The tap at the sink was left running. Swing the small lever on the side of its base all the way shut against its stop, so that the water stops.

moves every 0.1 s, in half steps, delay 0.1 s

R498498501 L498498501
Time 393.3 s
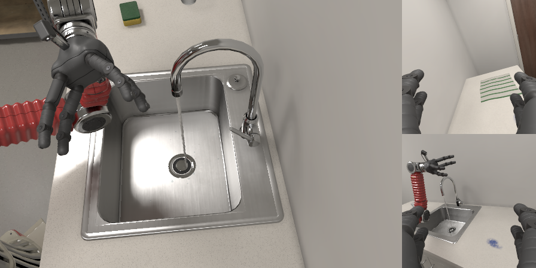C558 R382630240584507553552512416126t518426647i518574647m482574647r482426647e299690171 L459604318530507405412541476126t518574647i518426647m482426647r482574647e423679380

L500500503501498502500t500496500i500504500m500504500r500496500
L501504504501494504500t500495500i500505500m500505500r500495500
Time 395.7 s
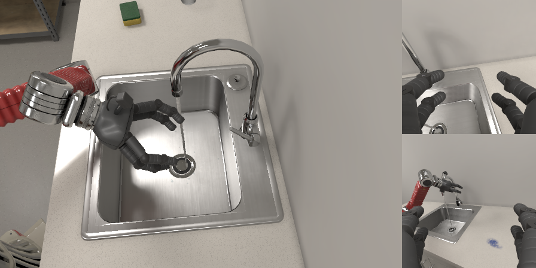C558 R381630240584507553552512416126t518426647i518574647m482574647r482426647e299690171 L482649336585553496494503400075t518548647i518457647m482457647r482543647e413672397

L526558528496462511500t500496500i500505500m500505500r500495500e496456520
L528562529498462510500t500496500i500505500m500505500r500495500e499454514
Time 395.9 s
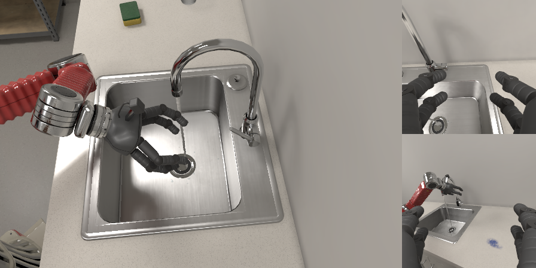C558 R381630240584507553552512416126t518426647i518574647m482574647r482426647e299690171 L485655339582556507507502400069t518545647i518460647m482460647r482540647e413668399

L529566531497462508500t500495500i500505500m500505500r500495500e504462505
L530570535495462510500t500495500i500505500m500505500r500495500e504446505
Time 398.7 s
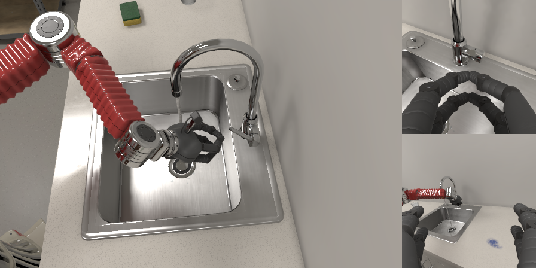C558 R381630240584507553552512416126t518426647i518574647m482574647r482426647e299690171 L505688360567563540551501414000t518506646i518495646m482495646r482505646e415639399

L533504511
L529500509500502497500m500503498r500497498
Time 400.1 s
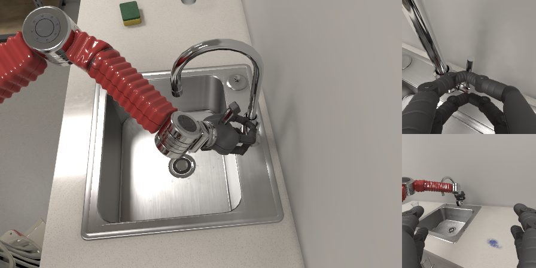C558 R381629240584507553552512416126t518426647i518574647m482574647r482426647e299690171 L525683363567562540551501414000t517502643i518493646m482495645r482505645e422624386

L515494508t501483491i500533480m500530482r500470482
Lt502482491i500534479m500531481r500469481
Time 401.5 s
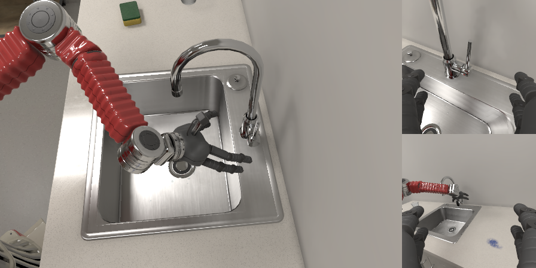C558 R382630241584507553552512416126t518426647i518574647m482574647r482426647e299690171 L509677353572556542551500414126t518575646i518426647m482427647r482573647e418625391

L449474459503498497500
L461480470t500499500
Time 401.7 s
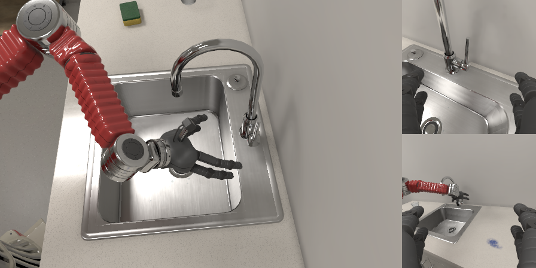C558 R381630240584507553552512416126t518426647i518574647m482574647r482426647e299690171 L503675348573554542550500414126t518574647i518426647m482426647r482574647e418623391

L475486480502500499500
L489490491
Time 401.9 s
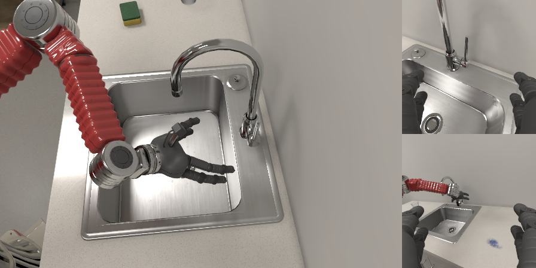C558 R381630240584507553552512416126t518426647i518574647m482574647r482426647e299690171 L500673345573553543551500414126t518574647i518426647m482426647r482574647e418621389

L496496498
hold
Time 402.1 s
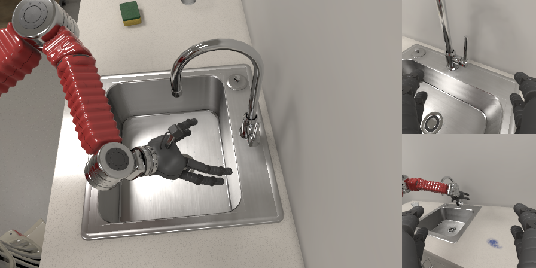C558 R381630241584507553552512416126t518426647i518574647m482574647r482426647e299690171 L499672344573553543551500414126t518574646i518426647m482426647r482574647e418620389

L498498501
hold
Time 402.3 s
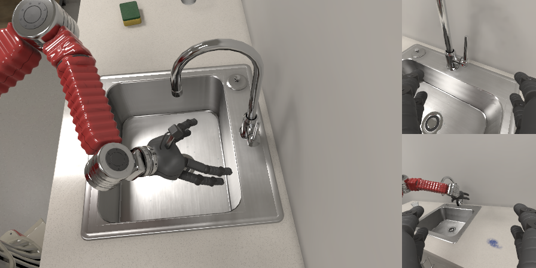C558 R382630240584507553552512416126t518426647i518574647m482574647r482426647e299690171 L499673344573553543551500414126t518574646i518426647m482426647r482574647e418620389

hold
hold
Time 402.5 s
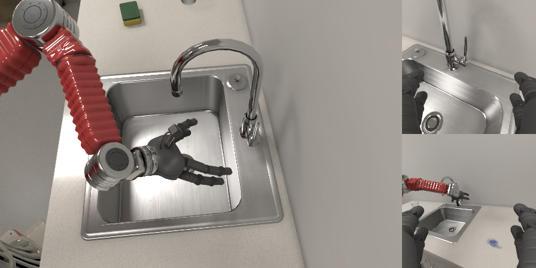C558 R381630240584507553552512416126t518426647i518574647m482574647r482426647e299690171 L499672344573553543551500414126t518574646i518426647m482426647r482574647e418620389

hold
hold
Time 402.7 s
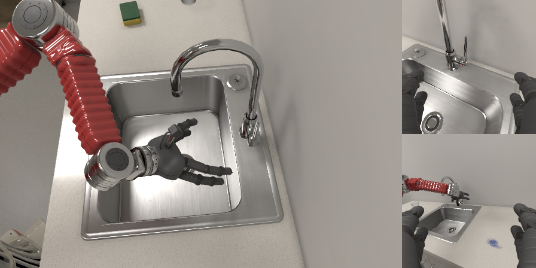C558 R382630240584507553552512416126t518426647i518574647m482574647r482426647e299690171 L499672344573553543551500414126t518574646i518426647m482426647r482574647e418620389

hold
hold
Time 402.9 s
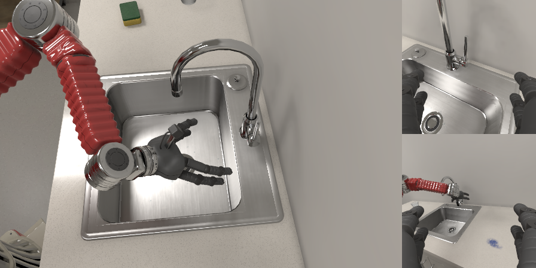C558 R381630240584507553552512416126t518426647i518574647m482574647r482426647e299690171 L499672344573553543551500414126t518574646i518426647m482426647r482574647e418620389

hold
hold
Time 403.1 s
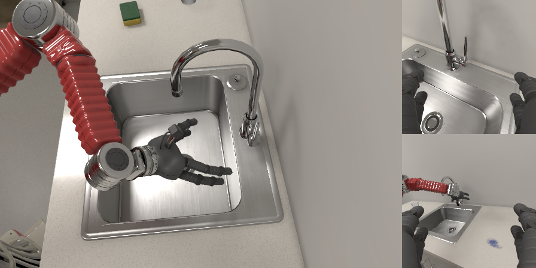C558 R381630240584507553552512416126t518426647i518574647m482574647r482426647e299690171 L499672344573553543551500414126t518574646i518426647m482426647r482574647e418620389

hold
hold
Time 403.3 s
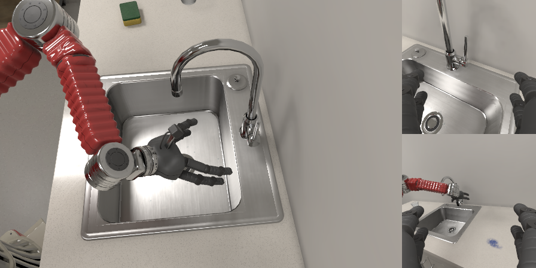C558 R381630240584507553552512416126t518426647i518574647m482574647r482426647e299690171 L499672344573553543551500414126t518574646i518426647m482426647r482574647e418620389

hold
hold
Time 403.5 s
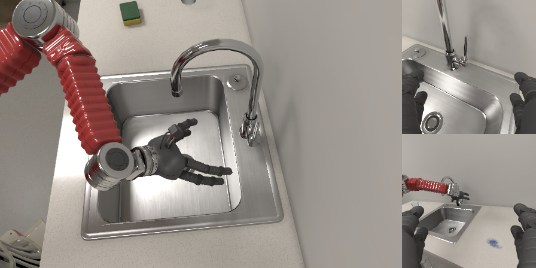C558 R381630240584507553552512416126t518426647i518574647m482574647r482426647e299690171 L499672344573553543551500414126t518574646i518426647m482426647r482574647e418620389

done
